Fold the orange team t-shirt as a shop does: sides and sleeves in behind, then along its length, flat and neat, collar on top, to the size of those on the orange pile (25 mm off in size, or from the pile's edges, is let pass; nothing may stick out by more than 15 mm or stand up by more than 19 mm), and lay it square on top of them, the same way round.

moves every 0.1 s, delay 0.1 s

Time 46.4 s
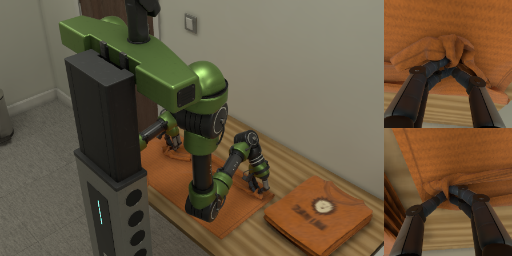C535 R568825601505600508432498573000t500491646i512509647m488508647e510781536 L480825672511599504433504574000t500502645i512494647m488499645e420779603

Rt500507499i500493499m500493499
Rt500504498i500496498m500497498
Rt500515493i500487494m500488495
Rt500525486i500479489m500480490
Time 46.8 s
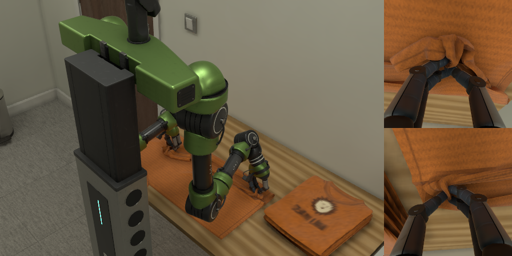C535 R568825601505600508432498573000t500492647i512508648m488506648e510781536 L480825672511599504433504574000t500502645i512494647m488499645e420779603

Rt500530481i500474486m500475487
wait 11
Lt500481487i500519489m500511493
Lt500501496i500501496m500495499
Lt500520501i500486499m500481502
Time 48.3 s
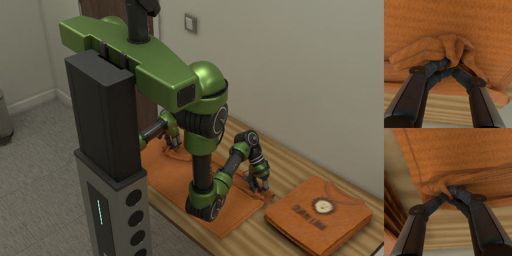C535 R568825601505600508432498573000t500494646i512506647m488505647e510781536 L480825672511599504433504574000t500502644i512494647m488499645e420779603

Lt500521502i500484500m500482502
Lt500525503i500479501m500481502
Lt500515501i500488501
Lt500510500i500495500m500493500
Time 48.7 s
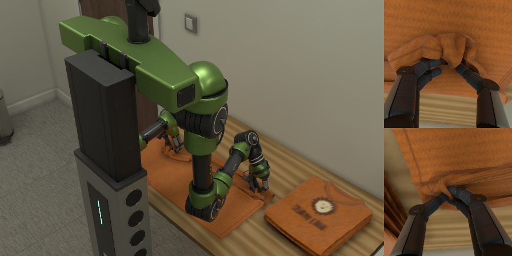C535 R568825601505600508432498573000t500494646i512506647m488505647e510781536 L480825672511599504433504574031t500526646i512476646m488479646e420779603

hold
Lt500504500
Lt500496499i500503499m500504499
Lt500488497i500507498m500509498
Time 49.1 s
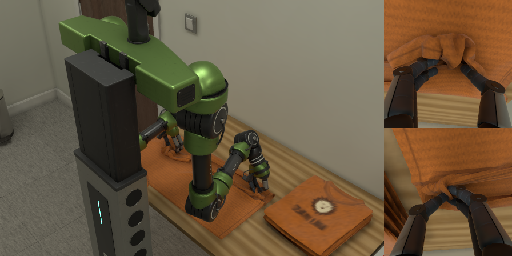C535 R568825601505600508432498573000t500494646i512506647m488505647e510781536 L480825672511599504433504574041t500532645i512474646m488474646e420779603

Lt500480495i500513497m500514497
L500498499t500482494i500513496m500513496
L499497499t500491498i500508499m500508498
L499496500t500499502i500502501m500502501
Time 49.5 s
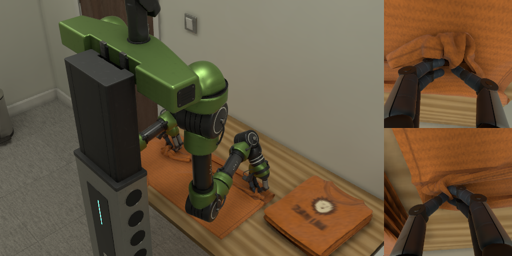C535 R568825601505600508432498573000t500494646i512506647m488505647e510781536 L480825672511599504433504574011t500514641i512485643m488487644e420779603

L499495500t500504503i500498502m500498502
L499495500t500504503i500498502m500498502
L499495500t500504502
L499495500t500503502i500498501m500498501
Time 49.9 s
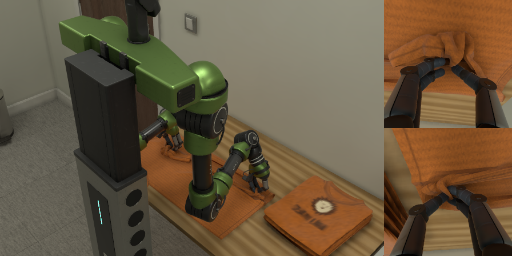C535 R568825601505600508432498573000t500494646i512506647m488505647e510781536 L480824673511599504433504574012t500515643i512486645m488487645e420779603

L499495500m500499501
Lt500502501
Lt500502501i500496501m500495501
Lt500509501i500489501m500488501
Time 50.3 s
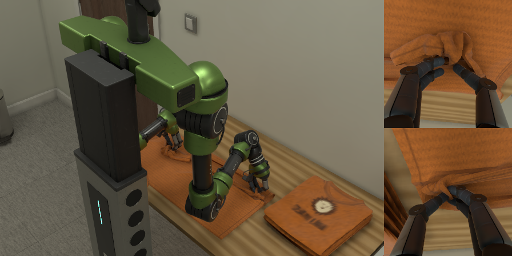C535 R568825601505600508432498573000t500494646i512506647m488505647e510781536 L480822673511599504433504574016t500518645i512485646m488486646e420779603

hold
hold
hold
L499495499
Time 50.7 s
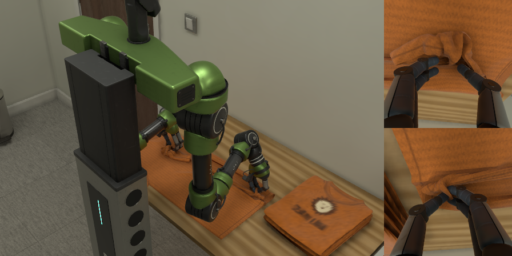C535 R568825601505600508432498573000t500494646i512506647m488505647e510781536 L480822673511599504433504574035t500526646i512475647m488475647e420779603

L497491498
L493489496
L489491495
L488497494
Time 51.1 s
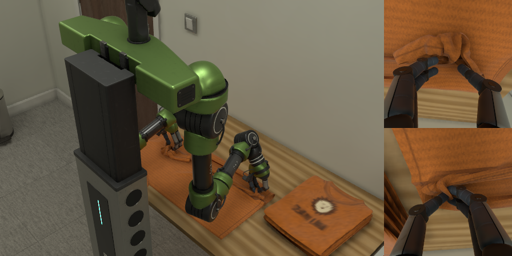C535 R568825601505600508432498573000t500494646i512506647m488505647e510781536 L478820672511599504433504574036t500527646i512474647m488474647e420779602

L489502494
L492507495
L495510496
hold
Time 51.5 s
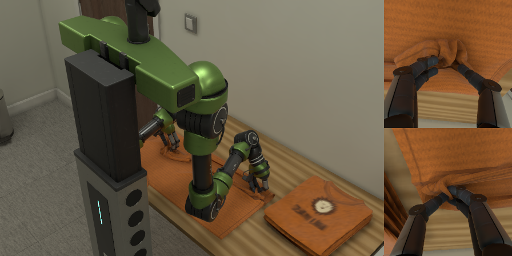C535 R568825600505600508432498573000t500494646i512506647m488505647e510781536 L475820671511599504433504574036t500527646i512474647m488474647e417779600

L498505498
hold
hold
hold
